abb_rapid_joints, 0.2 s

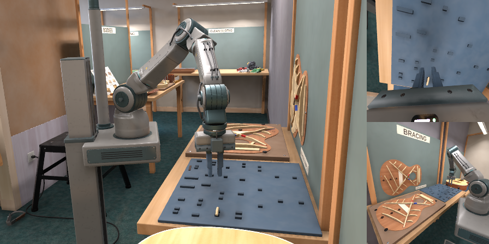R joints 32 47 -45 93 39 57 1, 317 -486 100, 0 2 -100, 100 -3 0, 18. Torso joints 565. Base. Camera 134 -1399 482, 10 97 -24, 99 -11 -3
MoveAbsJ [32.5,47.3,-45.1,93.1,38.8,57.3,1.0], vmax, fine, tool0;
g_MoveTo 17.6;
Set_torso [564.7];
Set_base [0.0,0.0,0.0];

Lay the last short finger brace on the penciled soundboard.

MoveAbsJ [38.4,53.6,-46.3,81.9,41.4,63.2,7.2], vmax, fine, tool0;
